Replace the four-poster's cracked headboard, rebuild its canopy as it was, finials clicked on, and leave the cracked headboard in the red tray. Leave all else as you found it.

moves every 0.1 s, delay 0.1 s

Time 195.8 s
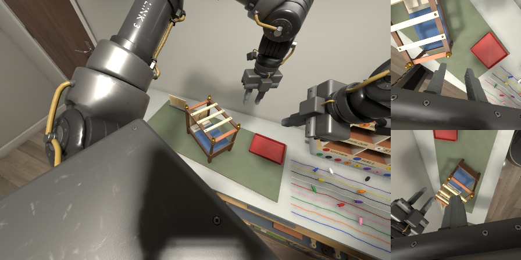C553 R560576310484587546483543412000e603488231 L554596351500600500600500502036e495504352 E546553

R476513517508482491500 L497513498500521499500
R477514516508483491500 L496513496500521500500
R478515516509483491500 L496512496500521500500
R478517515509483491500 L497512496500522500500e501508504
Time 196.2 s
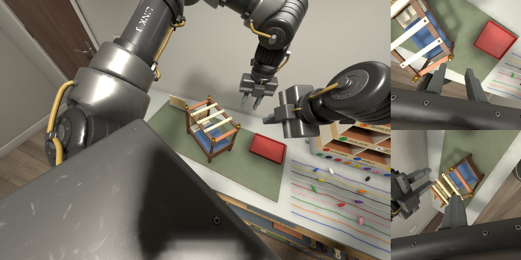C553 R551581317482584551510553416000e599491239 L553601350500600500596500474036e495507354 E546553

R480519514509483491500 L498512497500522500500e499512507
R481520514509483490500 L497513497500521500500
R483522513509483490500e488514521 L496513497500521500500
R484524511509483490500 L497513496500522500500
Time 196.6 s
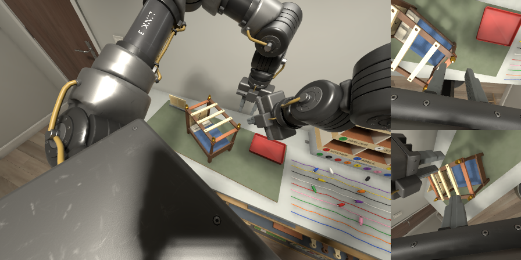C553 R543588322480580556535559427000e594496248 L552606349500600500585500447036e495510356 E546553

R487526509509484489500 L497512496500522500500
R489527507509484489500 L497512496500521500500
R492529506509484489500 L497511497500519500500e500508504
R495530504509485489500e506530515 L498510497500516500500e499512507
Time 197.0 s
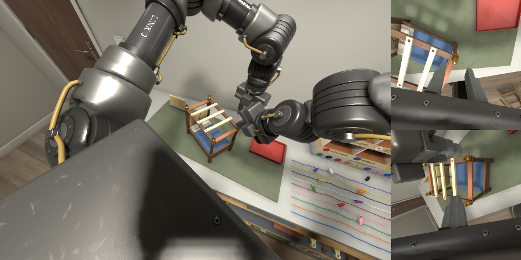C553 R538598326478576561558560445000e591503256 L550611347500600500566500425036e496512357 E546553

R497530503509485489500e514538513 L499510498500510500500
R498530501509485489500e518540510 L498510498500505500500
R500530501510485488500e520546508 L499509498
R500530500510485487500e516543507 L500508499
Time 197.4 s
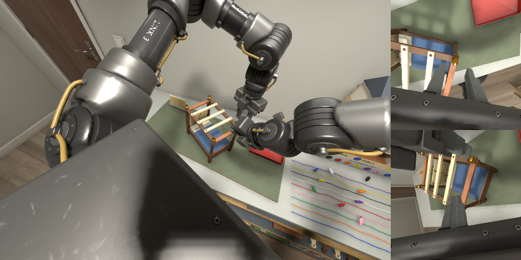C553 R536610328476572565576556466000e595517261 L550615346500600500553500415036e496516358 E546553

R499530500510486487500e515543505 L500506499
R499530501510486487500e514545503
R500531501510486487500e517549499
R501531500509486487500e518550495
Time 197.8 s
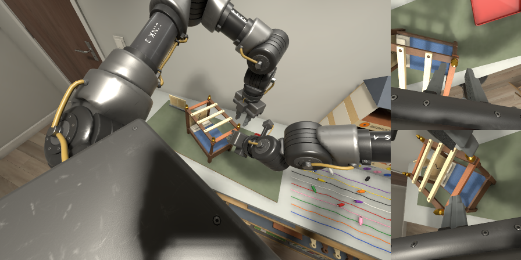C553 R536622328475567570589544489000e601534263 L549617346500600500553500415036e497518359 E546553

R500530500510486487500e514548496 L500499500
R500530500510487487500e512548493 Le500499500
R499530500510487486500e509547492
R499530500510487486500e509548489
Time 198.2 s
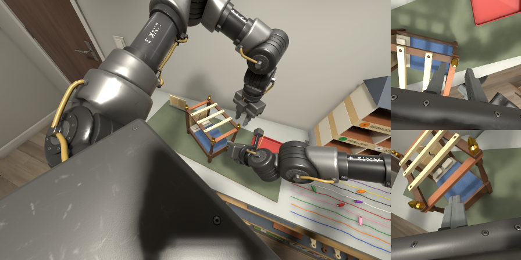C553 R536634329474563573595528510000e606552262 L549617346500600500553500415036e496518359 E546553

R500529501511487486500e506548488
R501528500510489487500e504543488
R500522499508491489500e502534490
R500514500505494492500e501521493
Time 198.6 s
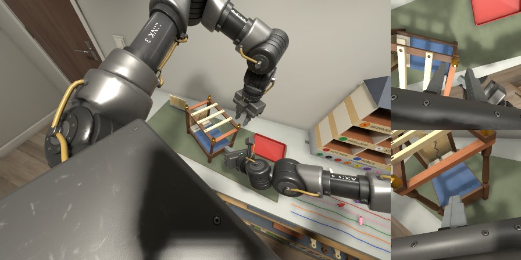C553 R536645329472558577596508528000e609570257 L549617346500600500553500415036e497518359 E546553

R499507500503497496500e500512496
Re500505498
hold
hold
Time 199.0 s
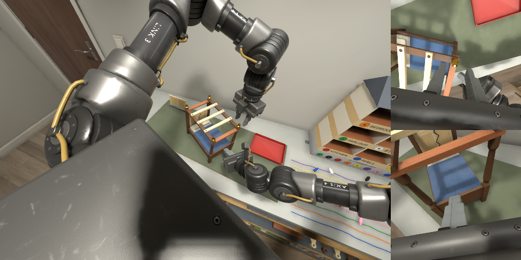C553 R536649329472556578594500534000e609576256 L549617346500600500553500415036e497518359 E546553

R498504505e499509498
R495508512e495519497
R491516524
R489521532500499500500
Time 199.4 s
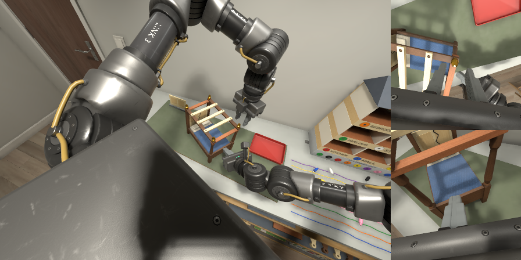C553 R535651331472556578594500533000e608579255 L549617346500600500553500415036e497518359 E546553

R489521531
R491517524
R494511514
R498509508e492512500
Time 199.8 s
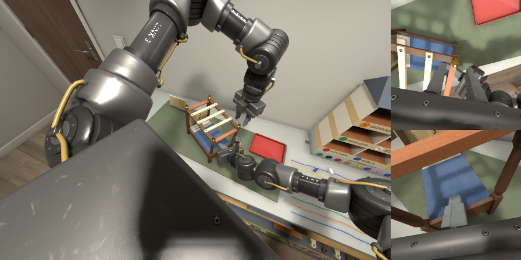C553 R531658342471556578594500534000e599586259 L549617346500600500553500415036e497518359 E546553

R499509503e496515495
R500512501e497517493
R500513499
R501516498
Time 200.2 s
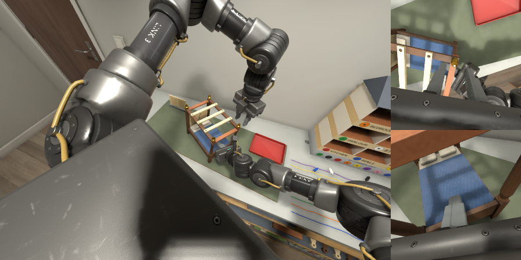C553 R530661345471555578594500534000e597591258 L549617346500600500553500415036e497518359 E546553

R502517498
hold
R502517499496500499500
hold
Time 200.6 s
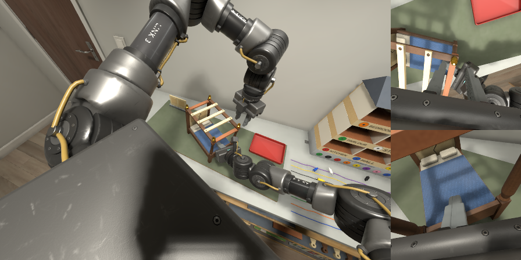C553 R530661345471553580594500534000e597593258 L549617347500600501553500415036e497518360 E546553

hold
hold
hold
L502502504
L502502505
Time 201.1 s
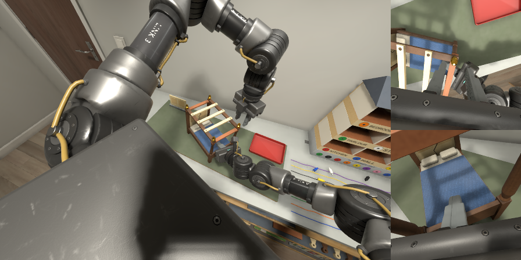C553 R530661345471552580594501534000e597593258 L549617347500600500553500415036e497518360 E546553

hold
L501501504
hold
hold
L500506503
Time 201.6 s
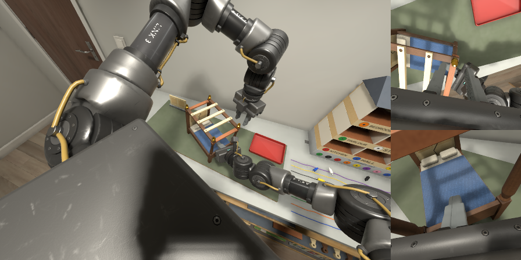C553 R530661345471552580594501534000e597593258 L550617347500600500553500415036e497518360 E546553

L500512504499500500500
L500520504
L500524505
L500523503
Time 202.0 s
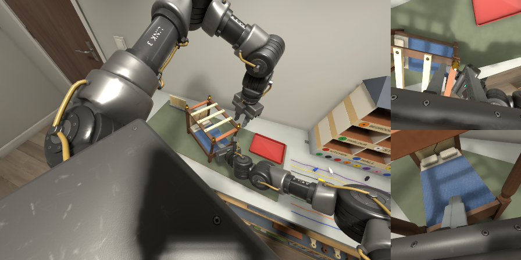C553 R530661345471552580594501534000e597593258 L549622348500600500553500415036e498521361 E546553

L500516503
L501509502
hold
hold
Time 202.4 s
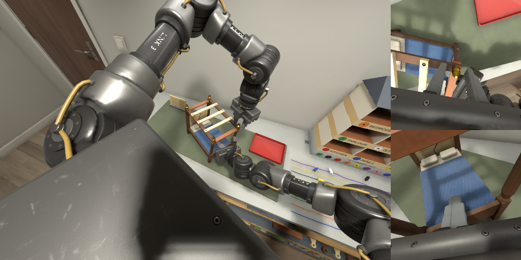C553 R530661345471552580594501534000e597593258 L549627348500600500553500415036e499525362 E546553

L501501503500500500465
hold
hold
hold
hold
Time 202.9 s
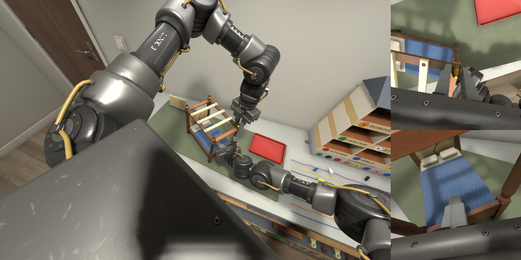C553 R530661345471552580594501534000e597593258 L549627348500600500553500415016e499525362 E546553

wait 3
L500499502
L500496502
L500493502
L500490502
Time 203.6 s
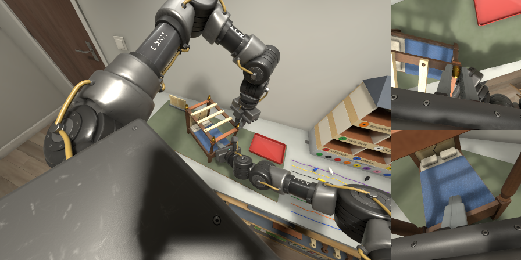C553 R530661345471552580594501534000e597593258 L549627347500600500553500415015e498525362 E546553

L500491502
R502517498 L501495502
hold
hold
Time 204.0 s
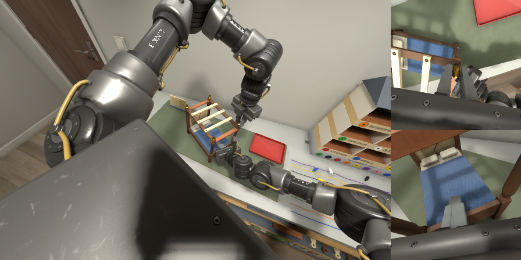C553 R530661345471552580594501534000e597593258 L549623348500600500553500415015e498523362 E546553

hold
hold
hold
hold
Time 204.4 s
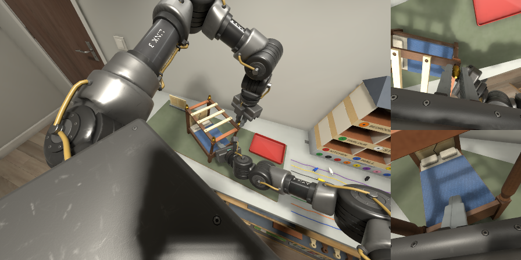C553 R530661345471552580594501534000e597593258 L549623348500600500553500415015e498522362 E546553

hold
L501502503
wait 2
L500493502
L498484503
L485480508
